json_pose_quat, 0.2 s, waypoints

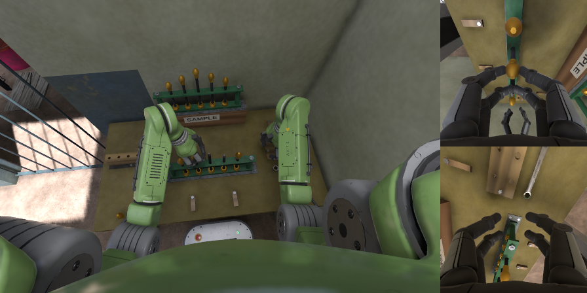R 409 -250 160, -1 1 -100, -95 -31 0, 40, tips 18 -28 147, 18 28 146, -18 28 146, -18 -28 146. L 393 37 208, 0 -29 -96, 100 -1 0, 17, tips 18 15 146, 18 -19 146, -18 -5 142, -18 5 142. Base. Camera 93 -7 887, 43 -5 -90, -11 -99 0
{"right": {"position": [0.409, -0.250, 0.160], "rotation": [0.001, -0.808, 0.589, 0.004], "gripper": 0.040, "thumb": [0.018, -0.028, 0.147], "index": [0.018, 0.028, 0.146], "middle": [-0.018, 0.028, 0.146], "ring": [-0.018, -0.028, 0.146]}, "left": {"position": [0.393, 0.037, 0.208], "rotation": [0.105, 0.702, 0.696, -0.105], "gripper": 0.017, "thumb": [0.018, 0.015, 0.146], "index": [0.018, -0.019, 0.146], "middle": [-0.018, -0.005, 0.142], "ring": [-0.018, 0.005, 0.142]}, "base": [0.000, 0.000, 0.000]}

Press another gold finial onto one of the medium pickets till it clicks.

{"right": {"index": [0.018, 0.029, 0.146], "middle": [-0.018, 0.027, 0.146]}, "left": {"position": [0.393, 0.037, 0.202], "gripper": 0.002, "thumb": [0.018, -0.017, 0.128], "index": [0.018, 0.027, 0.117], "middle": [-0.018, 0.026, 0.120], "ring": [-0.018, -0.027, 0.120]}}
